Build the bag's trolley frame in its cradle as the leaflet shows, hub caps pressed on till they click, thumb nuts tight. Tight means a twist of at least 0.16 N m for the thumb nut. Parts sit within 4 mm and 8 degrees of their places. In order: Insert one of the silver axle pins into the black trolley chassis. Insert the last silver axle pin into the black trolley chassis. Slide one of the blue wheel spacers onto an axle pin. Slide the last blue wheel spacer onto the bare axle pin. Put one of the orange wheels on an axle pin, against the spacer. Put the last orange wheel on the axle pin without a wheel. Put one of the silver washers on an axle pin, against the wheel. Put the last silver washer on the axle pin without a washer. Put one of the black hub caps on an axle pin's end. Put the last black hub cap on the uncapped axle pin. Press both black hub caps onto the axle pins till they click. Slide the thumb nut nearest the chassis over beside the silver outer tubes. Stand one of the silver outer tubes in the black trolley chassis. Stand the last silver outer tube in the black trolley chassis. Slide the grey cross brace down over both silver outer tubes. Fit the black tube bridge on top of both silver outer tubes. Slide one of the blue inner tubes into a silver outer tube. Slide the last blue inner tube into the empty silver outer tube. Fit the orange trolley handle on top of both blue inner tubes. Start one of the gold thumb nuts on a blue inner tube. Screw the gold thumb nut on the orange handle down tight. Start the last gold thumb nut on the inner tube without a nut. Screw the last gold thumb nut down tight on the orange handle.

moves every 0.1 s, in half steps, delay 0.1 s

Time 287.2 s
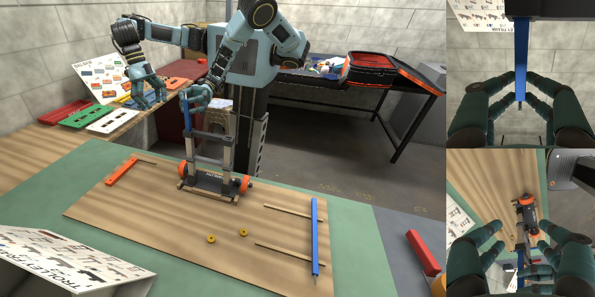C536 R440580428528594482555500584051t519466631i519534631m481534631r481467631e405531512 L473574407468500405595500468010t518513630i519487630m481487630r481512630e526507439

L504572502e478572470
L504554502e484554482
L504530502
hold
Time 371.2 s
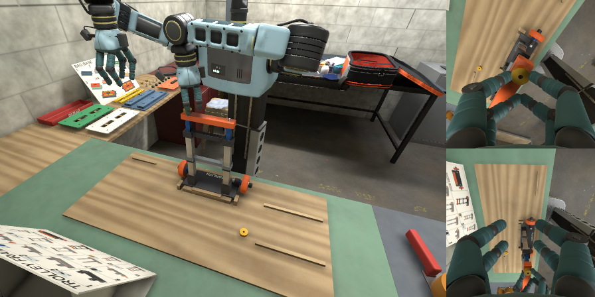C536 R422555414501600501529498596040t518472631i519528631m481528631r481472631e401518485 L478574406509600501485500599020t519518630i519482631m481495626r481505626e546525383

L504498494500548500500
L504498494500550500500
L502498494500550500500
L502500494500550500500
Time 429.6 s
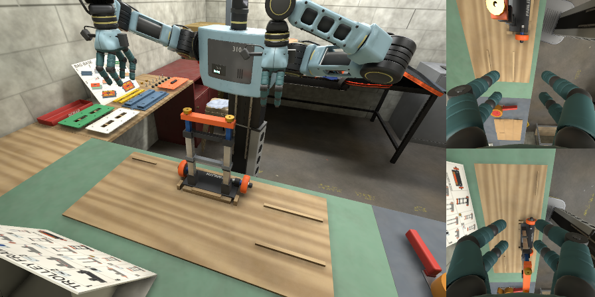C536 R423554414501600501529498596040t518472631i519528631m481528631r481472631e401519485 L536559396507600498527500596060t519538631i519462631m481462631r481538631e603532392

hold
hold
hold
hold
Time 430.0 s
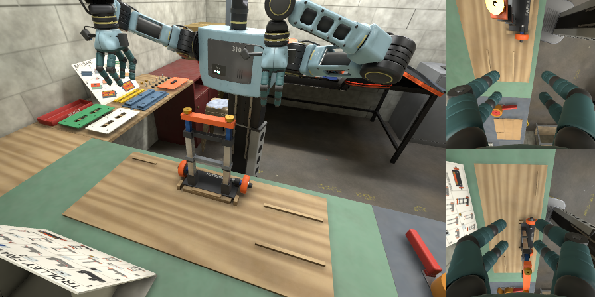C536 R423554414501600501529498596040t518472631i519528631m481528631r481472631e401519485 L536559397508600498527500596060t519538631i519462631m481462631r481538631e603532392

hold
hold
hold
hold
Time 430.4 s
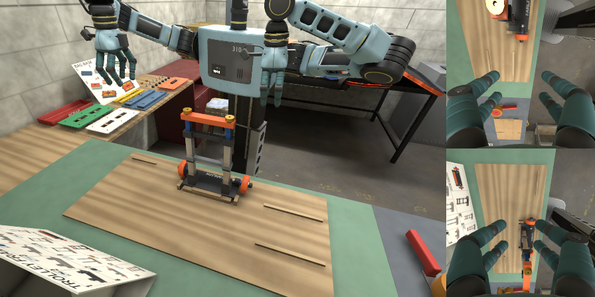C536 R423554414501600501529498596040t518472631i519528631m481528631r481472631e401519485 L536559396508600498527500596060t519538631i519462631m481462631r481538631e603532392

done
